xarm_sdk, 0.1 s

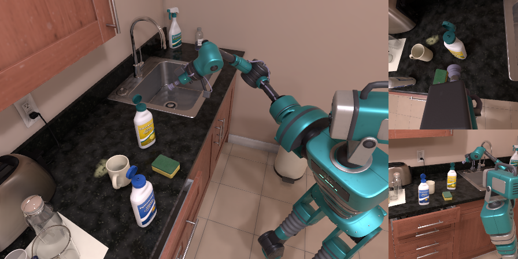R 405 -508 428, 69 -39 -61, -55 -83 -9, 40. Camera 666 239 927, -32 -67 -67, -90 43 0
arm.set_servo_cartesian([404.8, -508.1, 428.3, -172.0, -51.9, -40.0])
arm.set_gripper_position(850)

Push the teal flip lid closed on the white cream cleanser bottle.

arm.set_servo_cartesian([438.4, -535.3, 422.3, -165.9, -57.5, -49.0])
